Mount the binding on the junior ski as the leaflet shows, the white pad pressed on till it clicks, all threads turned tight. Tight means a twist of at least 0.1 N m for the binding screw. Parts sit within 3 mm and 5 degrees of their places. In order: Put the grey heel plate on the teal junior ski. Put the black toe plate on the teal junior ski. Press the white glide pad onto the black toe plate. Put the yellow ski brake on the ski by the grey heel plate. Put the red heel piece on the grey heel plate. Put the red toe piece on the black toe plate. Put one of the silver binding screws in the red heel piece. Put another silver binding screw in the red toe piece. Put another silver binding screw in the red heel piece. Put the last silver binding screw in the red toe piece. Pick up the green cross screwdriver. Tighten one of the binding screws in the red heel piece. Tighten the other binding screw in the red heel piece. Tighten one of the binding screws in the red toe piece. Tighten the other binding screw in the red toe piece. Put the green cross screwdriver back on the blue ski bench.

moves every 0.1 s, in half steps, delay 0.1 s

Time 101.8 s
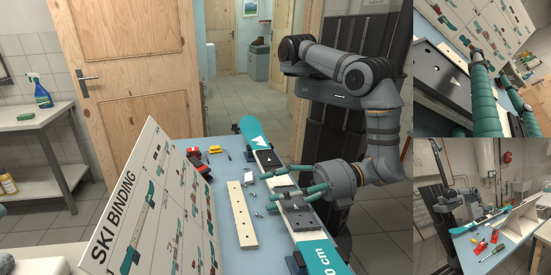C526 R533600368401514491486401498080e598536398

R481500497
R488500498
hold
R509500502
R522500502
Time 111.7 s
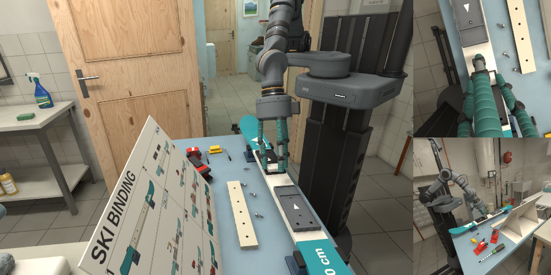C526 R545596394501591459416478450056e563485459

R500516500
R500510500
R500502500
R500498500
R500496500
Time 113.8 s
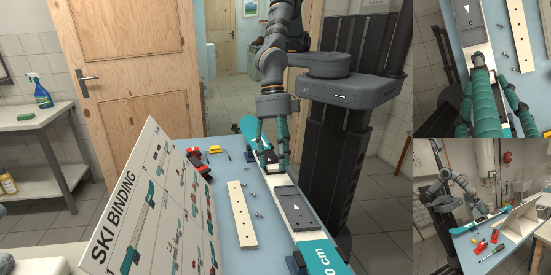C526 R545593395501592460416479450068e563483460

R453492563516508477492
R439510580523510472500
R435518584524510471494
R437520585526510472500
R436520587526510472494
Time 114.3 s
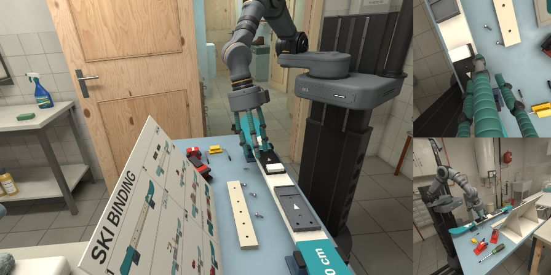C526 R530593416522595477411510456053e544483464

R436520587527510473500e420548506
R434520586529510475494e421550502
R436520587529510475500e418554499
R437520585529510475494
R435520584529510477500
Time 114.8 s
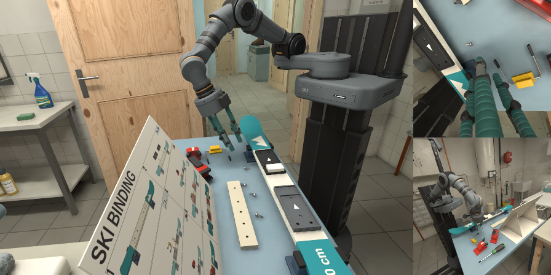C526 R514597437542591495413538469043e526493465

R439518580529508480497
R449514567524506484500
R464512550519504487500
R481508529511502493500
R494504511506500499500
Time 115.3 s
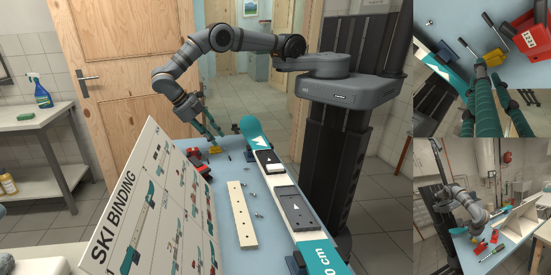C526 R501601455557582509420558485038e508512465

hold
hold
R498518499
R497536500
R500538500
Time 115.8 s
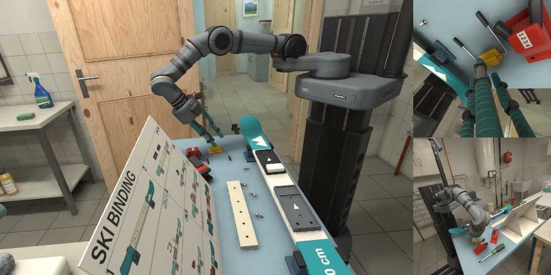C526 R501605455556582511420557485038e507515464

R500530500
R500516500
hold
hold
R500500500500500500474
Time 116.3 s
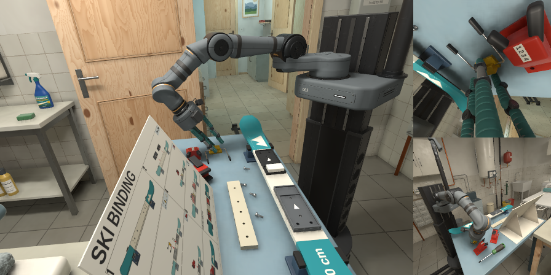C526 R501609455556582511419557485038e507518464

hold
hold
hold
hold
hold
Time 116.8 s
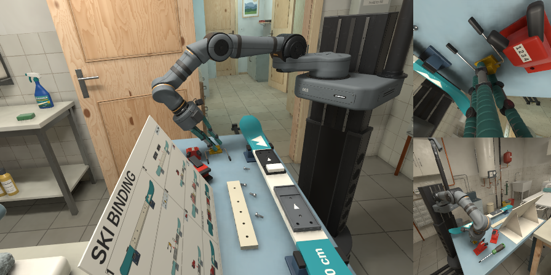C526 R501609455556582511419557485022e507518464

hold
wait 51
R500498500
R500480497
R505458491
R517442473500502500500
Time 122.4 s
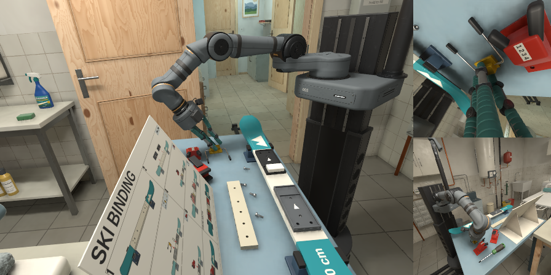C526 R501606454556582511419557485021e508514463

R530436452
R537436437e529456472
R540438429501502498500
R544446425500504497500
R549458419498504499500
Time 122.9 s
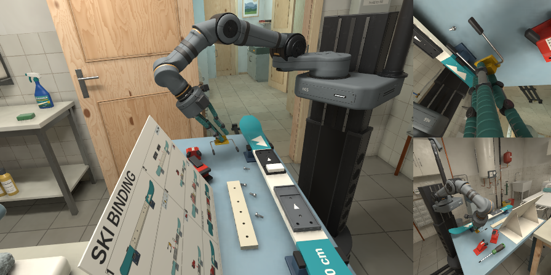C526 R508591442556582510419557486021e514503458

R551472413498504499500
R553484411501504498500
R550492412501504498500
R551498410498504499500
R551500410497504500500e528508453
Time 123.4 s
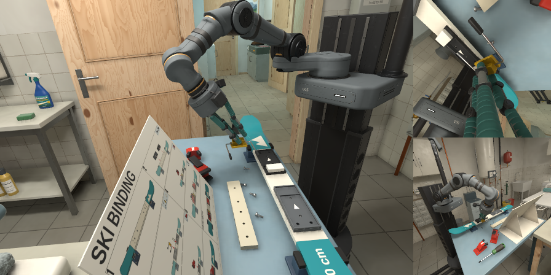C526 R522584418557582509419557489021e522498445

R553500411499504502500
R553502411500504500500
R551504410498504499500
R551506410498504499500
R550508412497506500500
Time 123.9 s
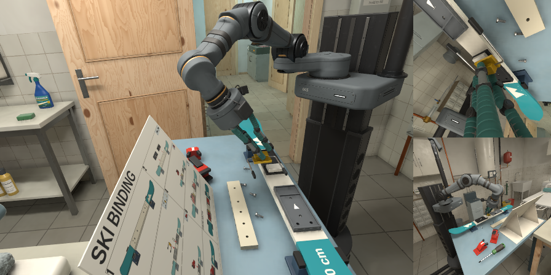C526 R537585391557582506419558492021e531502426

R548512417
R540518429499504502500
R523528454
R508532481e503528490
R500520497
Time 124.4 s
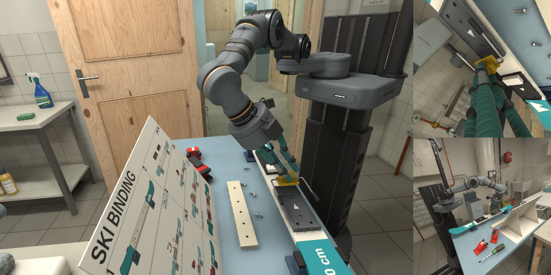C526 R547589374557582505418557494021e536506416

hold
R500500500
hold
hold
hold
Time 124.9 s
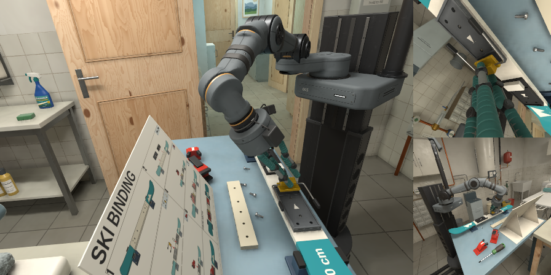C526 R548591373557582504418557494021e536509416

R499500502
R499500502
hold
hold
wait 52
R499504502
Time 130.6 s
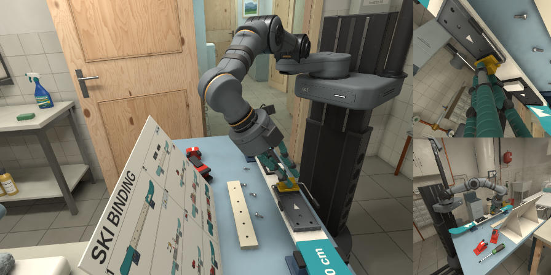C526 R547591374557582504418557494021e535509416

R499508502500500497500
R499508502
hold
hold
hold
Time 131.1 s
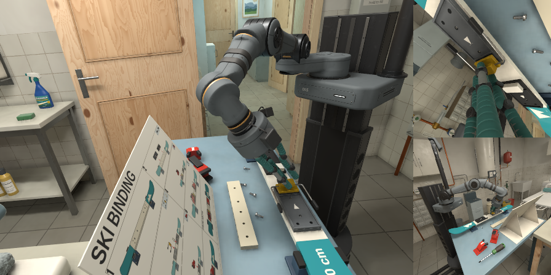C526 R547593374558581504419558494021e535510416

hold
hold
R501500498
hold
hold
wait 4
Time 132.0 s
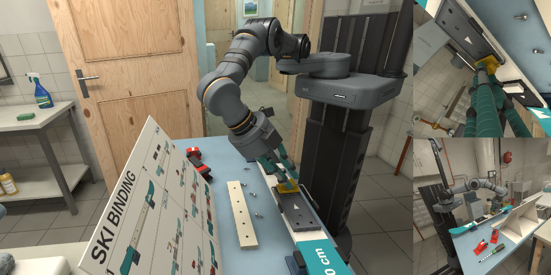C526 R547593374558581504419558494021e535510416

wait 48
R502502501499500502500
R500506503
R499508502
R499508502500502500500
hold
R500506500
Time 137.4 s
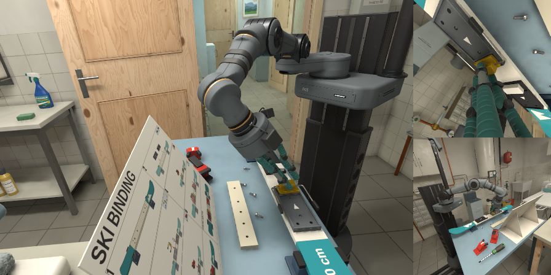C526 R547594374558582503419558494021e535510417

hold
hold
hold
hold
hold
hold
hold
hold
hold
hold
hold
hold
hold
hold
hold
hold
hold
hold
hold
hold
hold
hold
hold
hold
R500504500
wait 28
R500500500
R498498499
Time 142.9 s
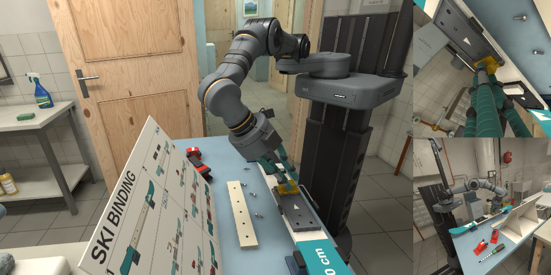C526 R547594374558582503418558494021e535510417

R497498500500498500500
hold
R499500502500500500500
R500502500500502500500
hold
